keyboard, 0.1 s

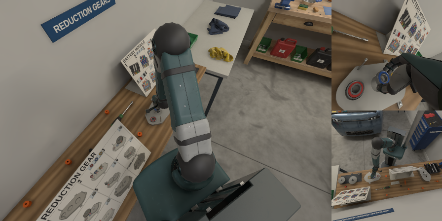R -57 785 545, -1 100 0, -28 0 96, 41, tips 15 18 124, 24 74 125, 7 74 125. Base. Head -31 56. Camera 844, 0 83 55, 100 0 0

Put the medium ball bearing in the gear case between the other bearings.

> x15
